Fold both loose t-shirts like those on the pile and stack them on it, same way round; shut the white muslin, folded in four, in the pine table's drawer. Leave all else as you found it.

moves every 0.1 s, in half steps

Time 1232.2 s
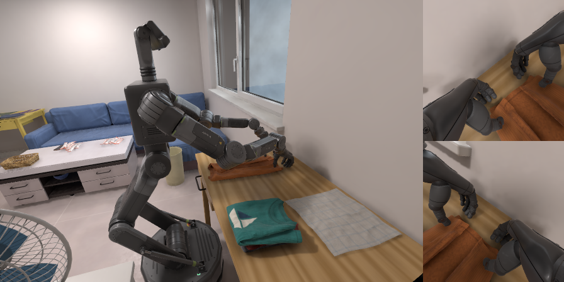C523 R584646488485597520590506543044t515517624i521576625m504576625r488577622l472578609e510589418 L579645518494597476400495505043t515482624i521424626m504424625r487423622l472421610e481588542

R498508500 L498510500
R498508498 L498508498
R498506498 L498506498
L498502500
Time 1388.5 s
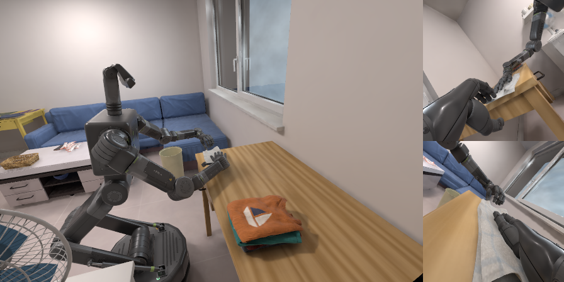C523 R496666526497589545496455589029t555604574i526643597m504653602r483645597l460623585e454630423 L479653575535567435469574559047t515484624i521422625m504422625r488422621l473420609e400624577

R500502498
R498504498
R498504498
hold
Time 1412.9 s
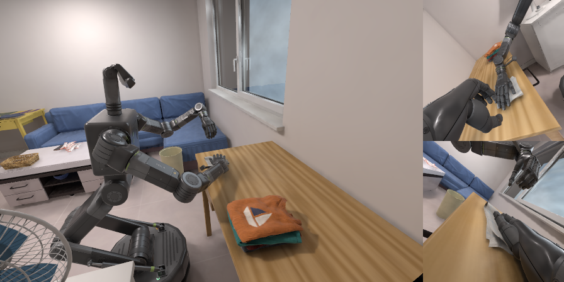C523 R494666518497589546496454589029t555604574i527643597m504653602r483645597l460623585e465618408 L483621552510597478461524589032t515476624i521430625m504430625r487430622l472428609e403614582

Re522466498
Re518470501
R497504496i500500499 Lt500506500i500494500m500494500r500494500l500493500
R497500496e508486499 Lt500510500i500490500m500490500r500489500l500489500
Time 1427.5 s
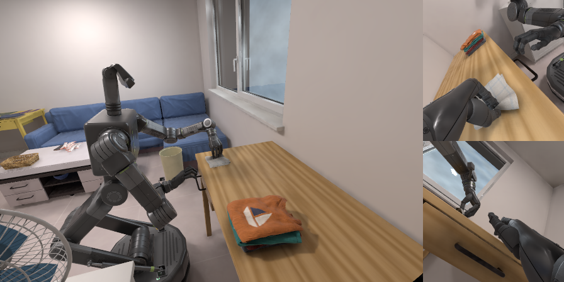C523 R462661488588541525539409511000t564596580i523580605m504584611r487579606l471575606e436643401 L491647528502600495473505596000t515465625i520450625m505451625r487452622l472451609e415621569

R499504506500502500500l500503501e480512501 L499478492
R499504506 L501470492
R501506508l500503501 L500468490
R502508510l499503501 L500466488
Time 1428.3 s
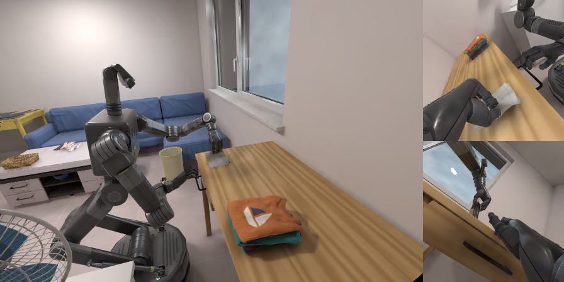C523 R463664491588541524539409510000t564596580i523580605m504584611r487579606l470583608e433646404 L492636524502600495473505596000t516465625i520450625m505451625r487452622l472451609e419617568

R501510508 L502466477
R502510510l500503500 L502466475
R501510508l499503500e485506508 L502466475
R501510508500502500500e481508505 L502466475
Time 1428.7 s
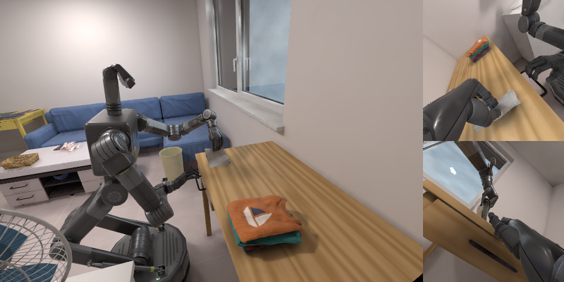C523 R463667494588540524539409510000t564596580i523580605m504584611r487579606l470587608e431647407 L493630519502600495473505596000t516465625i520450625m505451625r487452622l472451609e422615566

R501512506l499503500e481510505 L502466475
R499512508l500503500e487508508 L502468475
R501510506l500503500 L502468477
R501510506l500504499 L502470477
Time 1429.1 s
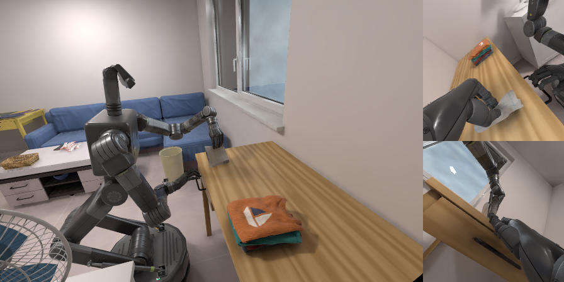C523 R464669495589540523539409510000t564596580i523580605m504584611r487579606l469591608e428648408 L493623515501600495473505596000t516465625i520450625m505451625r487452622l472451609e426612564

R501512504l499505499 L500470478
R501512504500502500500l499505498 L500472478
R501510504l499505498 L500474478
R501510504l499505497 L501476480
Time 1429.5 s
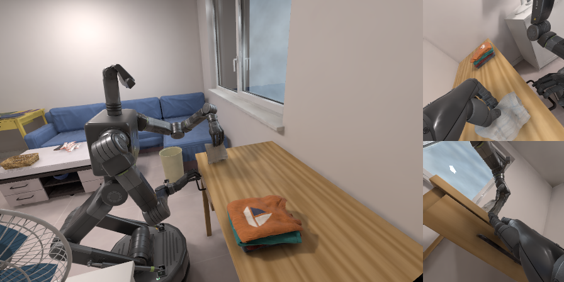C523 R464672496589540522539408509000t564596580i523580605m504584611r487579606l468597606e427649410 L494618510502600495473505596000t516465625i520450625m505451625r487452622l472451609e429610562

R501508504l500503499 L501478482
R500508502 L501480484
R500506502l500499501 L500482486
Rl500501500 L498488490
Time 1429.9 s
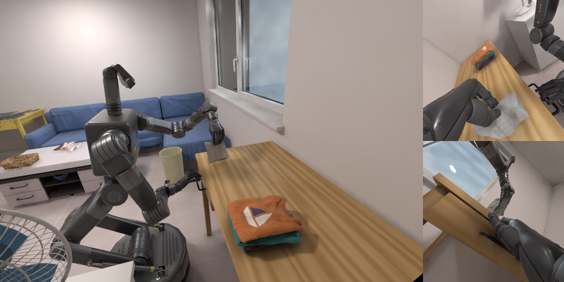C523 R464674497589540522539409509000t564596580i523580605m504584611r487579606l468600605e426649412 L494614507501600495473505596000t516465625i520450625m505451625r487452622l472451609e431608561

hold
hold
hold
hold
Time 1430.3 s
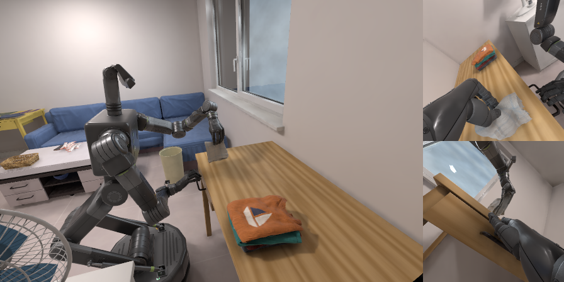C523 R464674497589540522539409509000t564596580i523580605m504584611r487579606l468600605e426649412 L494614507502600495473505596000t516465625i520450625m505451625r487452622l472451609e432608560

hold
hold
hold
hold
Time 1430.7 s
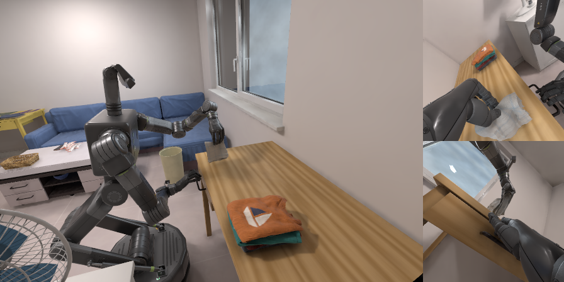C523 R465674497589540522539409509000t564596580i523580605m504584611r487579606l468600605e426649412 L494614507502600495473505596000t516465625i520450625m505451625r487452622l472451609e432608560

hold
hold
hold
hold
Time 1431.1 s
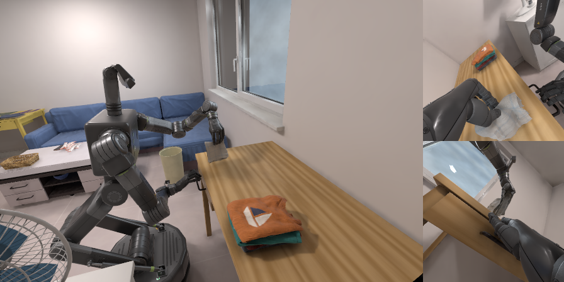C523 R465674497589540522539409509000t564596580i523580605m504584611r487579606l468600605e426649412 L494614507502600495473505596000t516465625i520450625m505451625r487452622l472451609e432608560

hold
hold
R500504500
R502508500
R502512500
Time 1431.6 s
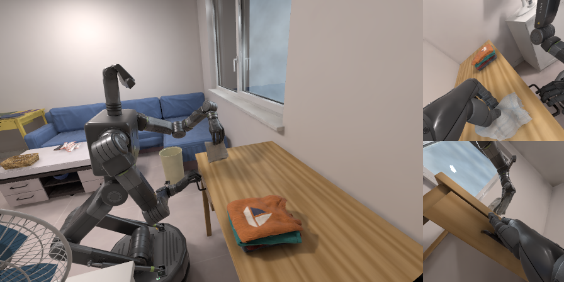C523 R465676497589540522539409509000t564596580i523580605m504584611r487579606l468600605e426649412 L494614507502600495473505596000t516465625i520450625m505451625r487452622l472451609e432608560

R502512500
R502514500
R500516500
R498516498
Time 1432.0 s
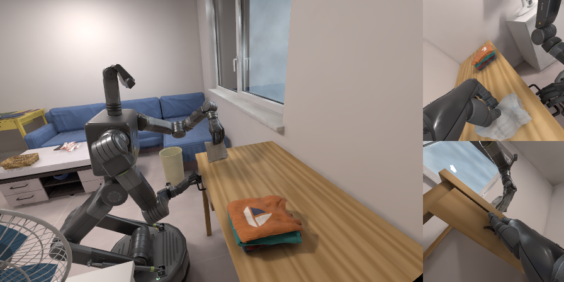C523 R465679497589540522539409509000t564596580i523580605m504584611r487579606l468600605e425649413 L494614507502600495473505596000t516465625i520450625m505451625r487452622l472451609e432608560

R498514498
R498514498
R498512500l499502499
Rl499502499
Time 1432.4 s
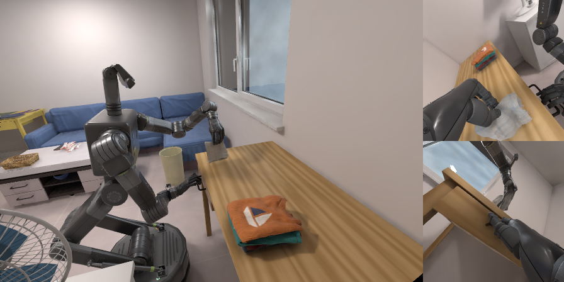C523 R465681497589540522539408510000t564596580i523580605m504584611r487579606l467603603e424650415 L494614507502600495473505596000t516465625i520450625m505451625r487452622l472451609e432608560

R500506498500500502500
Rl501497502 L500498498
Rl501493504
Rl502491505
R498500498l501492504
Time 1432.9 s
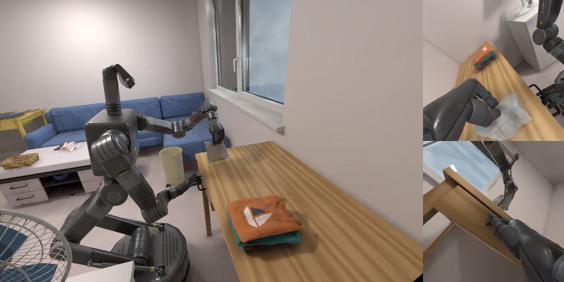C523 R465681497589541522539409510000t564596580i523580605m504584611r487579606l468603603e424650415 L494614507502600495473505596000t516465625i520450625m505451625r487452622l472451609e432608560

R493502497
R489504496e500498502
R485504494
R483504493
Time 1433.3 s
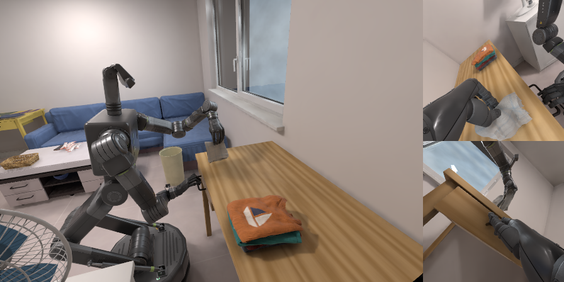C523 R464682497589541522540409510000t564596580i523581605m504584611r487579606l468601604e424649414 L494614507502600495473505596000t516465625i520450625m505451625r487452622l472451609e432608560

R477504494
R472504492
R472502492
R472502492
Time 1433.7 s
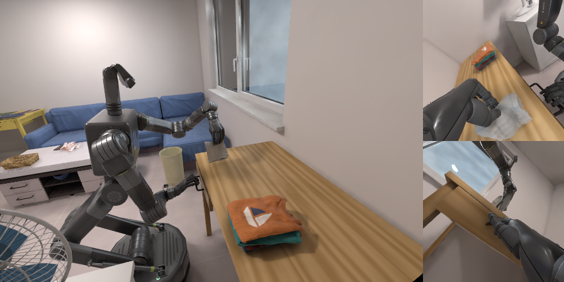C523 R461682496588542522540409510000t564596580i523581606m504584611r487580606l468602604e423650414 L494614507502600495473505596000t516465625i520450625m505451625r487452622l472451609e432608560

R474504492
R475504494
R477504494
hold
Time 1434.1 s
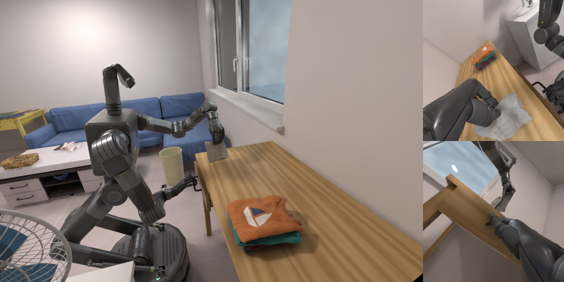C523 R458682496588542522540409510000t564596580i523581606m504584611r487580606l468602604e421650413 L494614507502600495473505596000t516465625i520450625m505451625r487452622l472451609e432608560

hold
R489504496
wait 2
Ri500498499
B499500500
B492500500
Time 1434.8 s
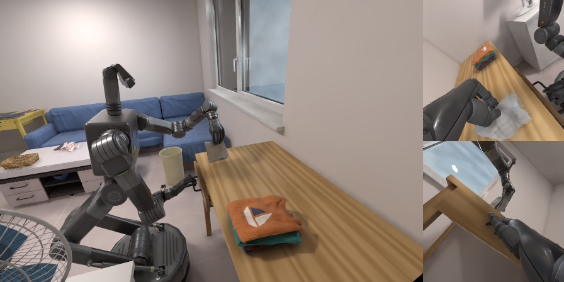C523 R457682495588542522540409511000t564596580i523581605m504584611r487580606l468602603e421651413 L494614507501600495473505596000t516465625i520450625m505451625r487452622l472451609e431608560

Rr500498499 B479500500
B464500500
Ri500499500 B452500500
B444500500
